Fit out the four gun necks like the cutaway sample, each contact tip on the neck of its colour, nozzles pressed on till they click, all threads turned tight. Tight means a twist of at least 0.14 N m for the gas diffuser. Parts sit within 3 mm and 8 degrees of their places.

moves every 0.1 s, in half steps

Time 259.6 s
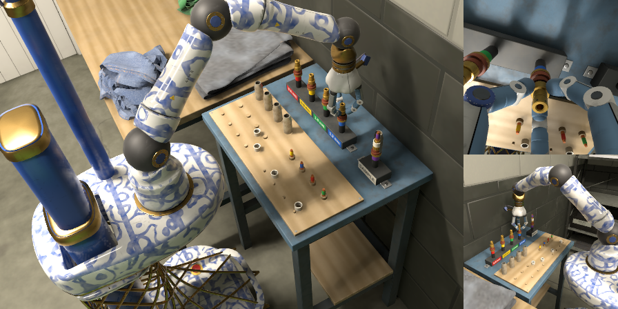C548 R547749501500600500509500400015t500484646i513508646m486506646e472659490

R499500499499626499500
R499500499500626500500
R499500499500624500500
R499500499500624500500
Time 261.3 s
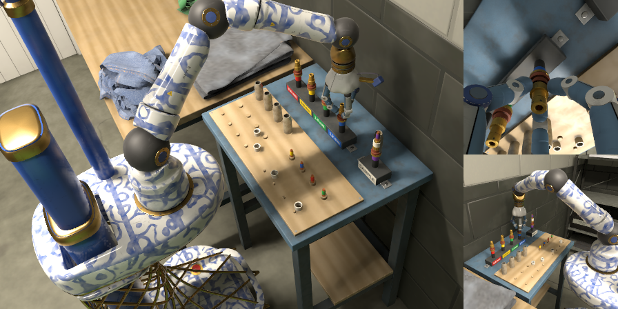C548 R547749501500600500431500428020t500481647i514509646m484508647e469662497

R500500500500376500500
R500498500500376500500
R500498500500376500500
R500500500501376501500
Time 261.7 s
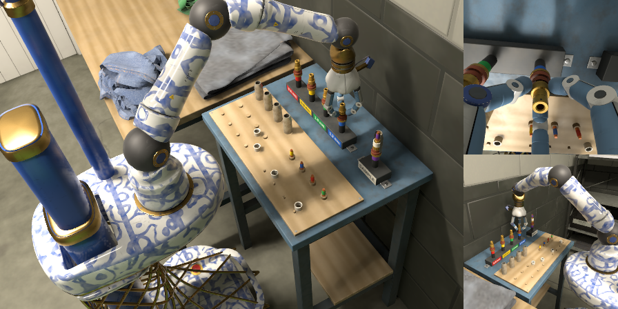C548 R547749501500600500513500401022t500481647i515509646m483509647e471659491

R501500499500376503500
R501500499499376501500i501500500
R500500500500376500500
R500500500501374501500e508492477
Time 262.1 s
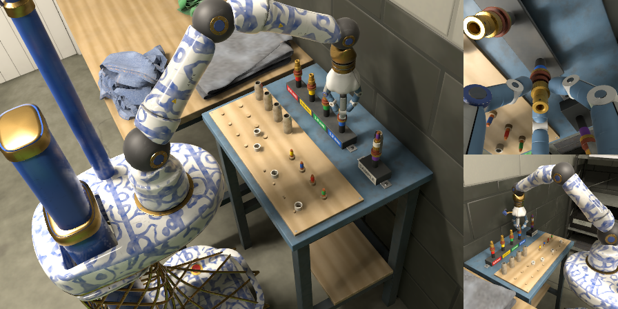C548 R547749501500600500585500448022t500481647i516509646m483509647e474657485

R500500500501374501500
R500500500500376500500
R499500499500376500500t500499500m500501500
R500498500501376501500i501500500
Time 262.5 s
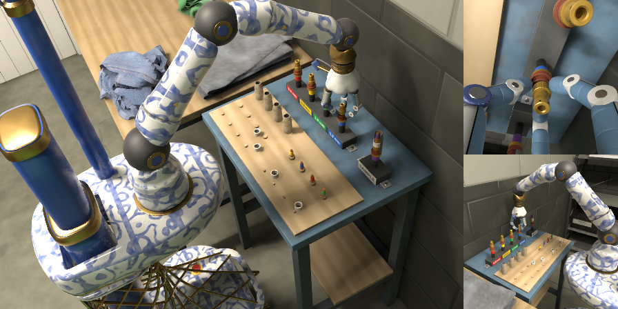C548 R547749501500600500594500535022t500481647i516510646m483509647e476655480

R500500500501376501500i501500500
R500500500500374500500
R500500500500376500500
R500500500500376500500
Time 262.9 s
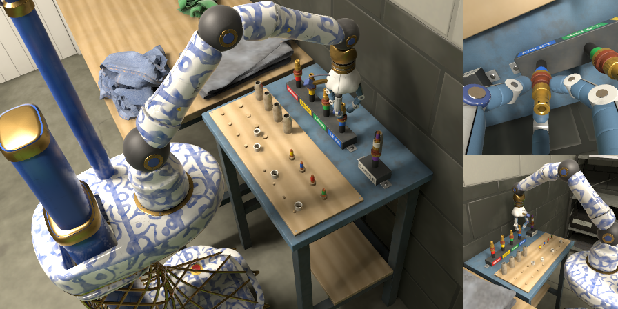C548 R547749501500600500531500595024t500480647i517510646m483510647e478655474

R501500499500376500500
R500500500500376500500
R500500500500376500500
R500500500501376501500
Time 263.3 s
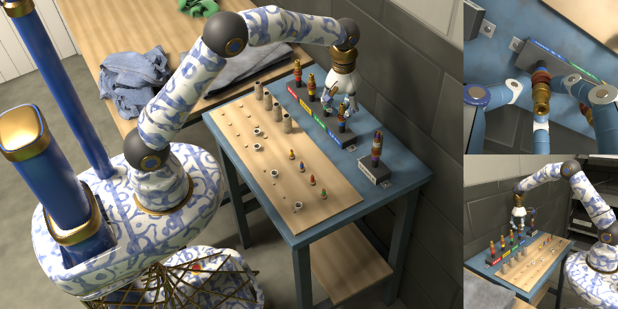C548 R547749501500600499445501584024t500480647i517510646m483510647e481655468

R500500500501376501500
R500500500501374499500e509504479
R500500500501374499500
R497498500500376500500
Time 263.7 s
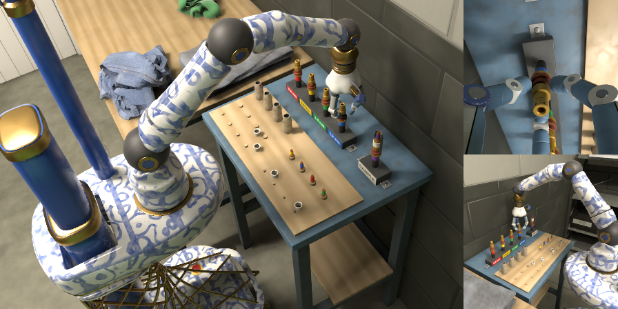C548 R547749501500600500400500509024t500480647i517510646m483510647e483656463

R499500499500384500500
R500500500503424500500
hold
R500498500500496500500
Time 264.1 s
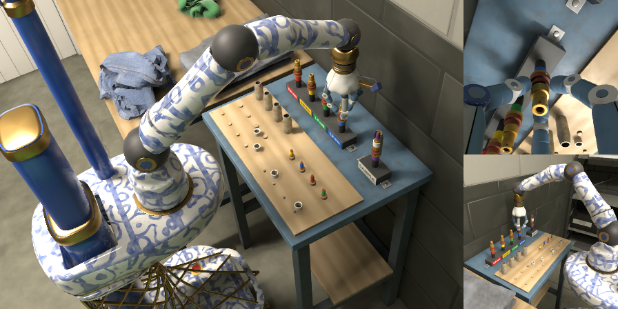C548 R547749501500600500411500455024t500480647i517510646m483510647e485657459

hold
R500500500t500503500i498499500m502498500
Rt500505500i496498500m504497500
Rt500505500i496498500m504497500
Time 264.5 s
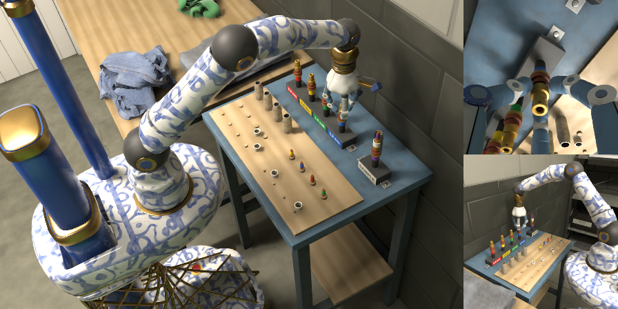C548 R547749501500600500411500455020t500482647i516509647m484509647e485657459

Rt500501500i496498500m501500500
Ri496498500
Rt500505498i495498498m506496497
Rt500510496i491495495m512493494
hold
R500500500500506500500m511493494
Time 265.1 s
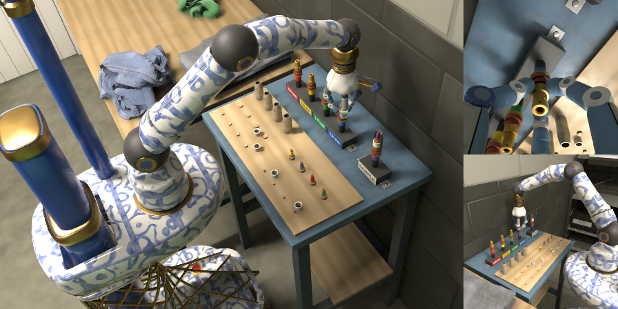C548 R547749501500600500411500455016t500484647i513507646m486509647e485657459

R500500500500542500500
R499500501500582500500
R500500503500608500500t500509496i490495495m510492494
R500500500499618501500t500510496i488495494m511491494
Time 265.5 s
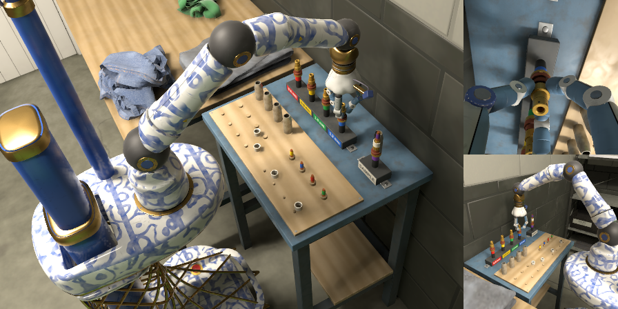C548 R547749501500600500400500503015t500484647i514507647m487509646e483656462

R500500500499624501500t500511495i486494493m512490493
R500500500497626500500i485494492m512489493
R500498500499626499500
R500500500500624500500
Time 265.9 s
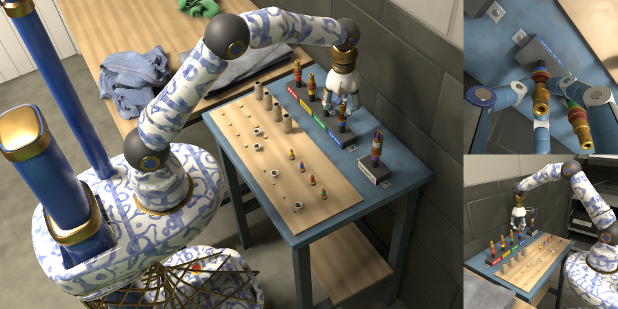C548 R547749501500600500440500580015t500485647i514507646m487508646e481655468

R500500500500624500500
R500500500499624501500
R500500500499626501500
R500500500500626500500
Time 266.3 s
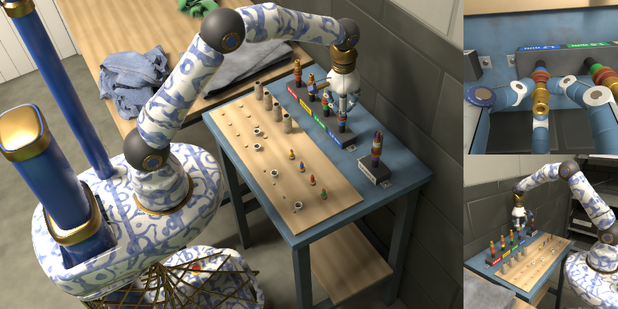C548 R547750502500600500524500597015t500485647i514507646m487508647e479655473

R500500500499624499500
R500500500500624500500
R500500500500624500500
R500498500500626500500
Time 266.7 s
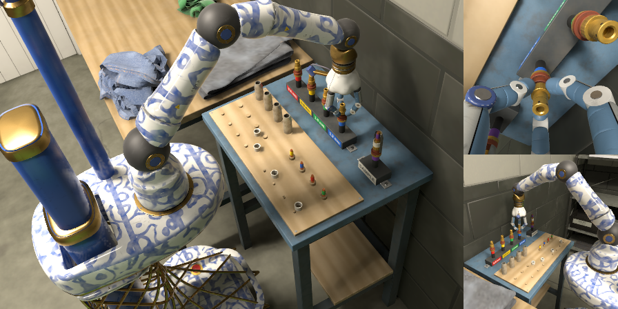C548 R547750502500600500591500541015t500485647i513507646m486507647e476656478

R500498500499626499500
R500500500499624499500
R500500500500624500500
R500498500500624500500
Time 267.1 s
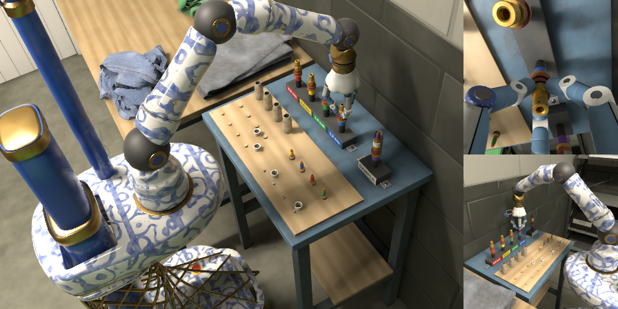C548 R547750502500600500589500454015t500485647i513507646m486507647e474657484

R500498500500624500500
R500500500500626497500
R500500500500626497500
R500498500499624499500
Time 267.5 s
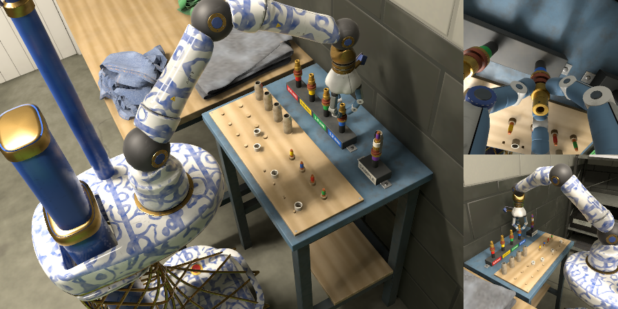C548 R547750502500600500520500402015t500485647i513507646m486507647e472659490

R500498500500624500500
R500498500500624500500
R500498500500624500500
R500500500499626499500
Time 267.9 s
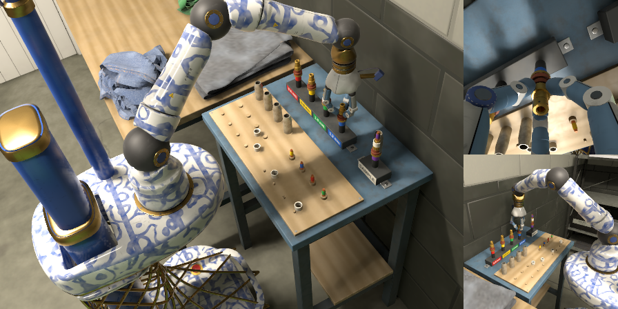C548 R547750502499600500436500423015t500485647i513507646m486507647e471662495

R499498501500626497500e488522536
R500498503500616497500i486494492m514492492
R500498503500574500500
R500498500500530500500
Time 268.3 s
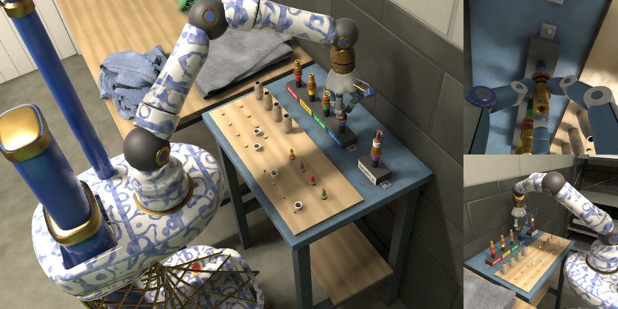C548 R547750502500600500401500489015t500485647i514507646m487508647e469666501

R500498500
Rt500509496i486495493m510492494
Rt500507496i488496494m508493495
hold
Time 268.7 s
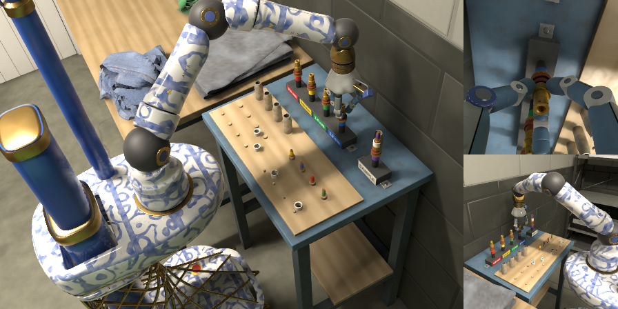C548 R547750502500600500400500492015t500485647i514508646m487508647e468666501

Rt500504498i494498497m504496498
Rt500501500i500499500m501500500
R500498500500476500500t500499500i501500500m500501500
R500500500499434501500t500499500i501501500m499501500
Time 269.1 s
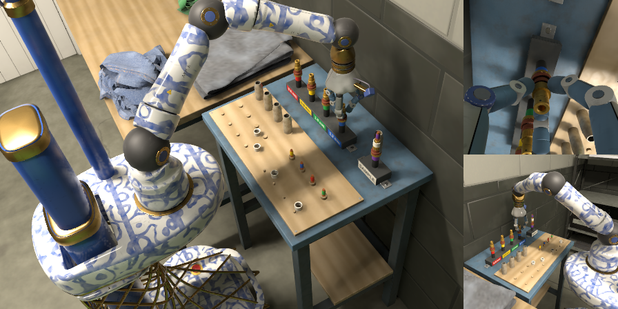C548 R547750502500600500402500479018t500483647i516509647m486509647e469665501

R500500500499398501500t500498500i501501500m498501500
R500500500500382500500t500497500i502501500
R500498500501378501500m498501500
R499500499499376501500
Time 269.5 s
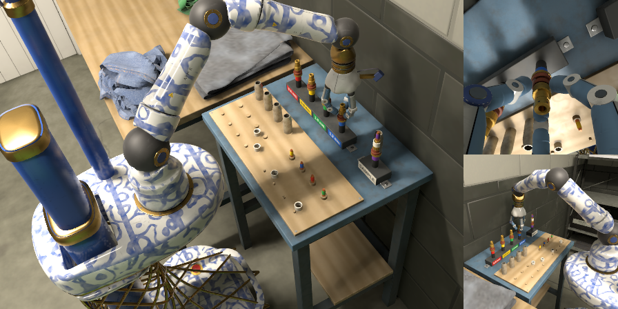C548 R547750502500600500450500413023t500481647i517510647m484510647e470662495

R501500499500374500500i500500499
R500500500501374501500
R499498499501376501500
R500500500500376500500
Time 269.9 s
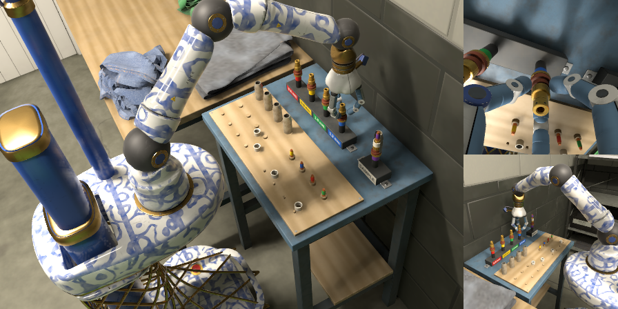C548 R547750502500600500537500407023t500480647i517509646m483510647e472659489

R500500500500376500500
R500500500500376500500
R501498499500376500500e509494479
R499498499500374503500
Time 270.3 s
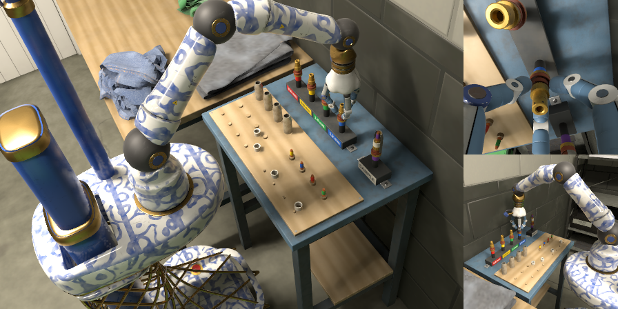C548 R547750502501600500596499471023t500480647i517509646m483510647e474656484

R499500499500374503500
R500500500500376500500
R500500500500376500500
R500500500500374500500
